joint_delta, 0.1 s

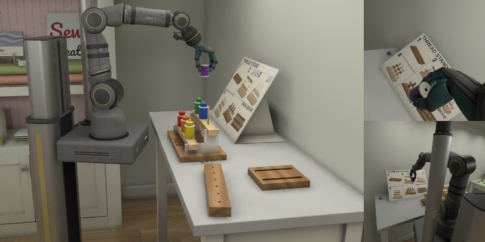R joints 3 -16 23 111 13 47 -11, 406 176 241, 1 0 -100, 90 44 1, 28, tips 13 19 104, 20 60 105, 5 59 105. Torso joints 495. Base. Camera 508 -1453 465, -11 96 -26, 99 12 0

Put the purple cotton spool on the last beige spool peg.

R537454403549532517414485t500506498i500496499m500497499 B500500500
